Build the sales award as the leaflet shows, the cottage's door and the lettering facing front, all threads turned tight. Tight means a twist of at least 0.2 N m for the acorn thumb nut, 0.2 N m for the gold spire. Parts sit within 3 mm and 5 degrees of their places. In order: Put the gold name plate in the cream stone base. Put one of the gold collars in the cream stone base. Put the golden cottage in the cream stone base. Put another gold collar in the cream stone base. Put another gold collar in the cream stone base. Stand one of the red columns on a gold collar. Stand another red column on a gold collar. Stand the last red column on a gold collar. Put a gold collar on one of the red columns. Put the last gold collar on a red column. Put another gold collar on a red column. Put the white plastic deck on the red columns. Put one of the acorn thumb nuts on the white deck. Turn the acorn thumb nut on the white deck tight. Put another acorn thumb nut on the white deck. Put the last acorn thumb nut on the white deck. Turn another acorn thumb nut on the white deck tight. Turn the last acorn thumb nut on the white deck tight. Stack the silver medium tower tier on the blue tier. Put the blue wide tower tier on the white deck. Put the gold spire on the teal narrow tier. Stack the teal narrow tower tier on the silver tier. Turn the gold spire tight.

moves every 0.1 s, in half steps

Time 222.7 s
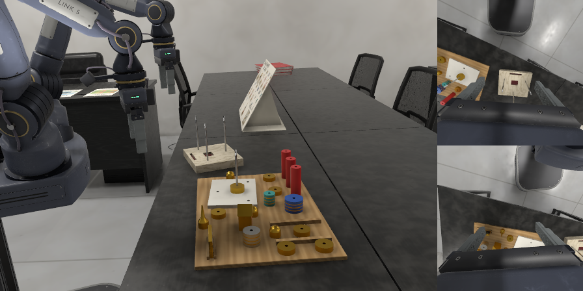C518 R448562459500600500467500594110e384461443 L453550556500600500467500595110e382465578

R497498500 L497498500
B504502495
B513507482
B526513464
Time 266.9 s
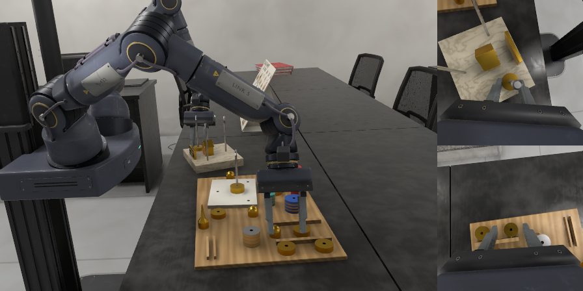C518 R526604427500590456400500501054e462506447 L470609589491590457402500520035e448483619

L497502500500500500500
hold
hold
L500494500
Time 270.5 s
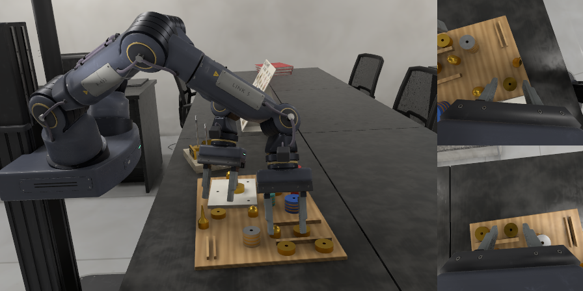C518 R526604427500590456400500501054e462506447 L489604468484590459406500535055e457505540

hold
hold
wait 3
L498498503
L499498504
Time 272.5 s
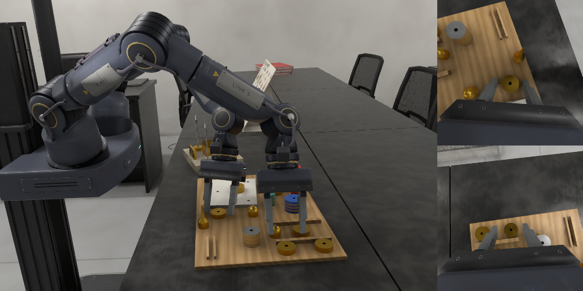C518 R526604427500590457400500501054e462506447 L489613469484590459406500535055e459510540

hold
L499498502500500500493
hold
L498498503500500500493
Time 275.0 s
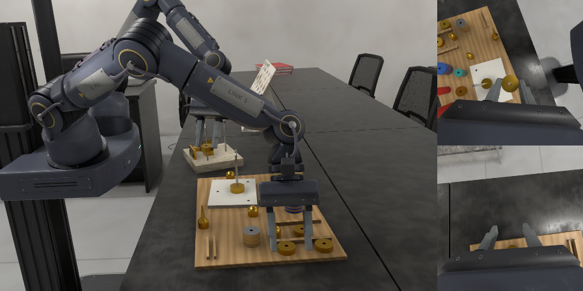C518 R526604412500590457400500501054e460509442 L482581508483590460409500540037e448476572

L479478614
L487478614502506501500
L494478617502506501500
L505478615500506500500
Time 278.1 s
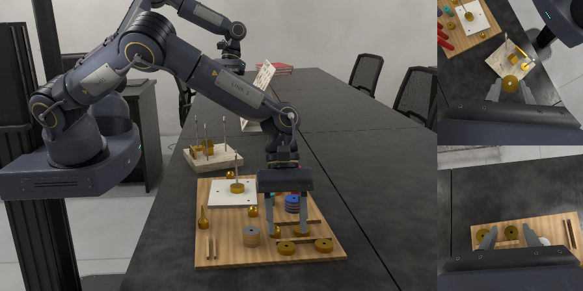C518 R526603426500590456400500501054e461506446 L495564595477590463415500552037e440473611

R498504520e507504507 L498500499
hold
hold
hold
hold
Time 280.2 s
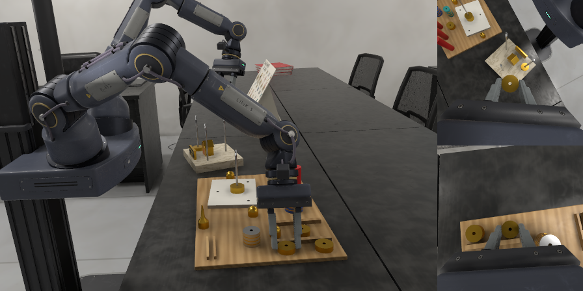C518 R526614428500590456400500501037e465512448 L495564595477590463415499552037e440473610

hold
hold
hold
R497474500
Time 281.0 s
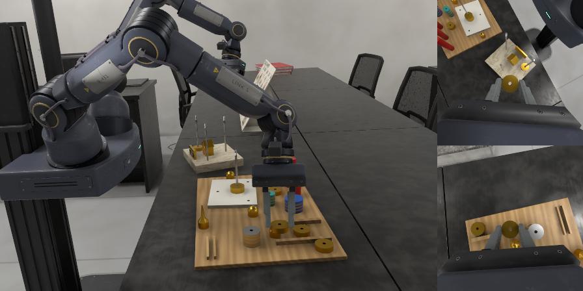C518 R522602434495590456401500512037e462504449 L495564595477590463415499552037e440473610

R452466574500540500500
R450476575499542502500e501482523
R450476575499542502500e499482522
R450474575500540500500
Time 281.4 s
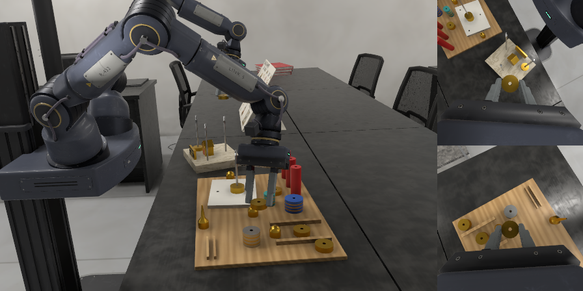C518 R513597447484590459407500537037e461498455 L495564595477590463415499552037e440473610

R450474575500540500500
R452474574502540501500
R450476575502542501500
R452476576500540500500
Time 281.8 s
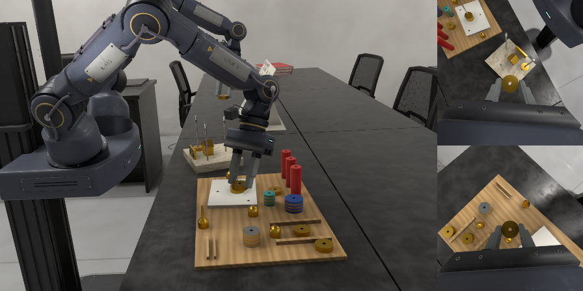C518 R502592465472590466424500564037e460493459 L495564595477590463415499552037e441473610

R452476576500540500500
R451474578500542500500
R451474578502542501500
R456474577502540501500
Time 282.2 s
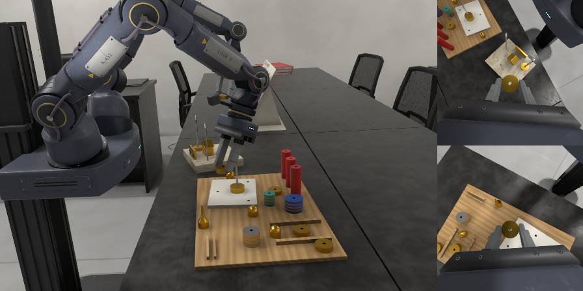C518 R492587481463590476445500584037e458489464 L495564595477590463415499552037e441473610

R462476576500540500500
R468476575500540500500
R474474577500540500500
R482474576502540501500e499496514
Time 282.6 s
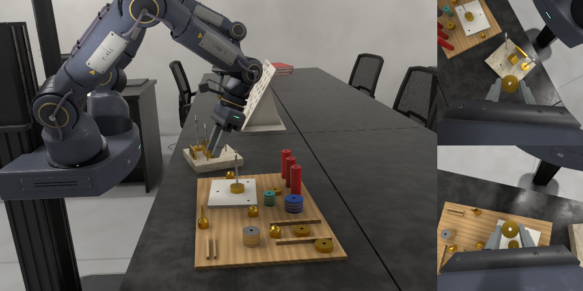C518 R486582497458590487471501596037e456485468 L495564595477590463415499552037e441473610

R488476578500542500500e501498516
R489476576500542500500
R491476577501540498500
R492476576501540498500
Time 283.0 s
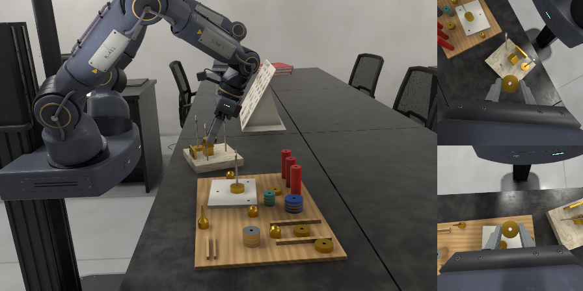C518 R485578510456590498496501600037e456484472 L495564595477590463415499552037e440473610

R492474576500540500500
R492474576502540501500
R492474579503540500500
R494476577501540498500
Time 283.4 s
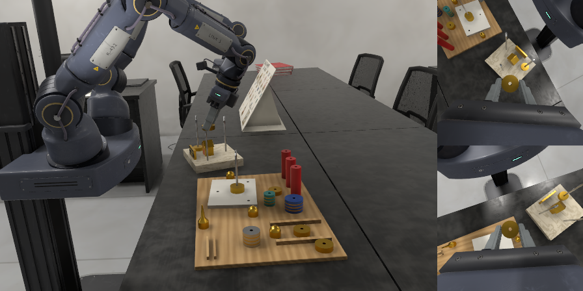C518 R483572528458590512528500596037e455482477 L495564595477590463415500552037e440473610

R492476576500540500500
R493476574500540500500
R495476575500540500500
R494476572501540498500
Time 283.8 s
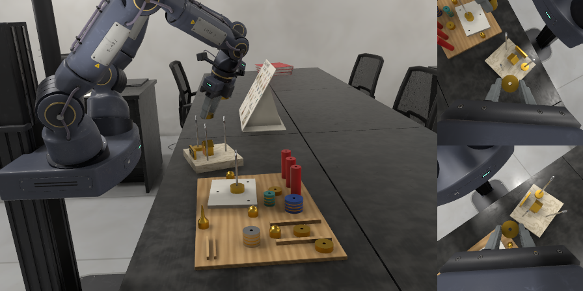C518 R482567544463590523554501584037e453479482 L495564595477590463415500552037e440473610

R494482570501538498500
R494506545500526500500
R496528522500512500500
R499526504
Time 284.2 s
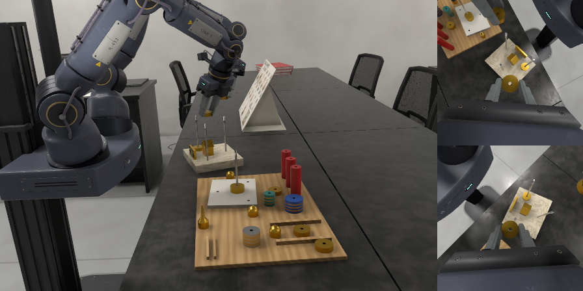C518 R482570553467590529566501575037e452479487 L495564595477590463415500552037e440473610

R498510499
hold
hold
hold
hold
hold
R498498499
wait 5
R498500496
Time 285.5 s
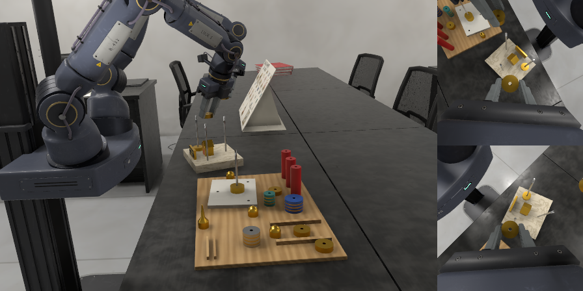C518 R482570553467590529566500575037e453479487 L495564595477590463415500552037e440473610

hold
hold
hold
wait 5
R493506517500502500500
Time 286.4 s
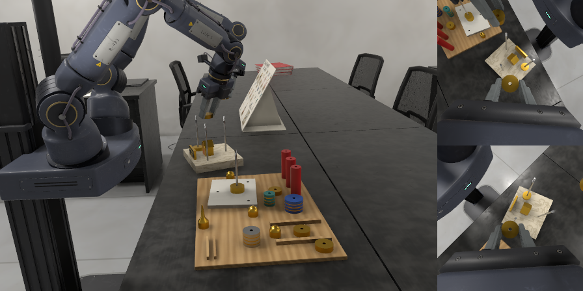C518 R482570552467590529566500575037e453479487 L495564595477590463415500552037e440473610

R487514532
R485524538503500500500
R489528529503500500500
R493528517
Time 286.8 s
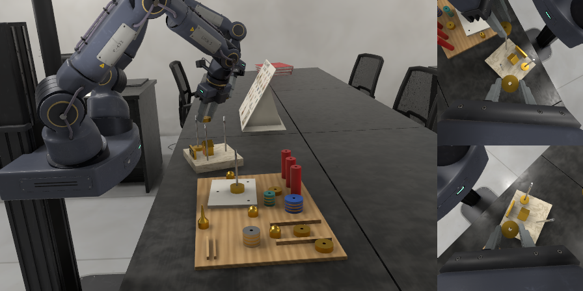C518 R480575559467590530567500575037e455481491 L495564595477590463415500552037e440473610

R496524505
R497520498
R497520498
R498520499e513514499
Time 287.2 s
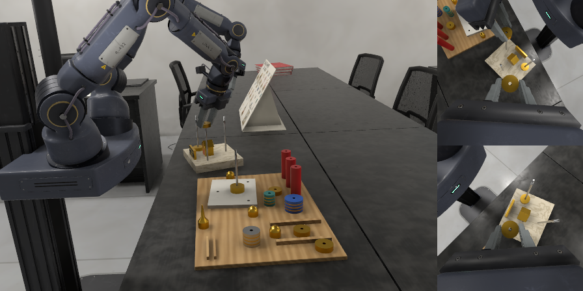C518 R479580560467590530567500574037e457483492 L495564595477590463415500552037e440473610

R498518499
R500510497
R500510497
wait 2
R500506497
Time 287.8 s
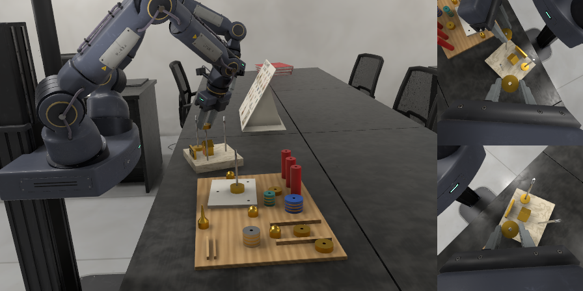C518 R479581560467589530567500574037e458484491 L495564595477590463415500552037e441473610

R500502497
hold
hold
R502502497
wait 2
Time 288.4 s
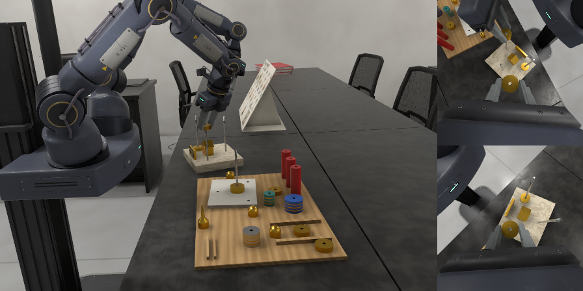C518 R480581560467590530567500574037e458484492 L495564595477590463415500552037e441473610

R498500499
R498502499
R496504499
hold
hold
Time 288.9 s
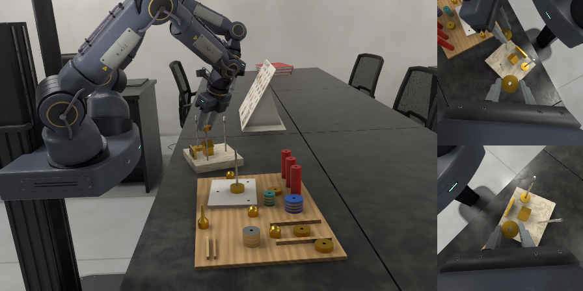C518 R479582560467590530567500574037e458484492 L495564595477590463415500552037e440473610

R498500499
hold
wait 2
R497520498
R497544498
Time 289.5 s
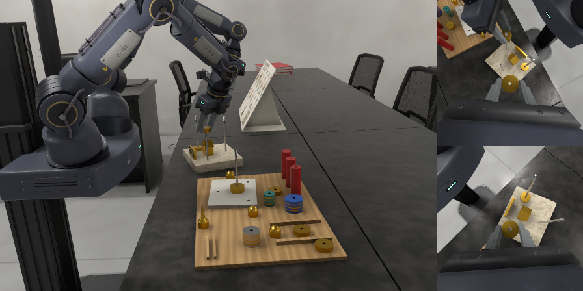C518 R479583560467590530567500574037e458485492 L495564595477590463415500552037e440473610

R498570499
R498580499
R498584499
R498580499
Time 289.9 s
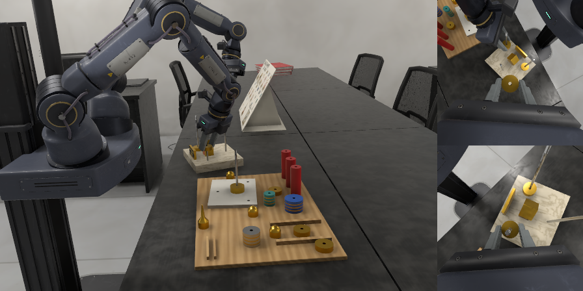C518 R479599560467590530567500574037e465493495 L495564595477590463415500552037e440473610

R498564499
R498542499501500498513
R498520499
hold
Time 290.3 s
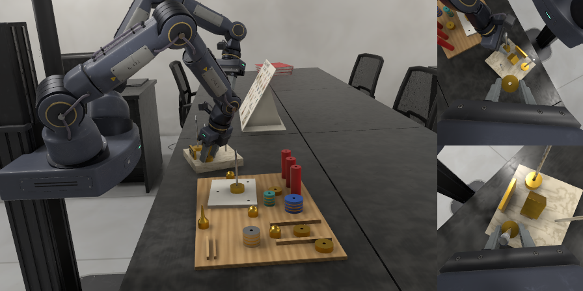C518 R479609560467590530567499574037e468499497 L495564595477590463415500552037e440473610

hold
hold
hold
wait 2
R498500499
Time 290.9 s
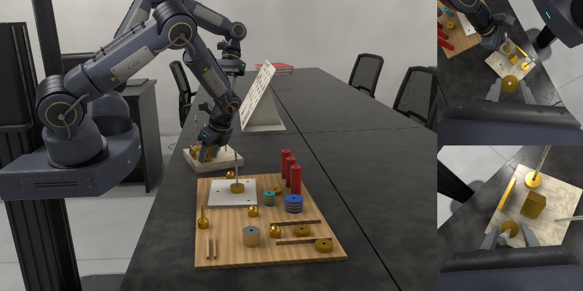C518 R479609560467590530567499574050e468500497 L495564595477590463415500552037e440473610

hold
R497496498 L496498495
R497480498 L496500478498502499500
R502460494498500499494 L496502458
R520448475498496496500 L497518460
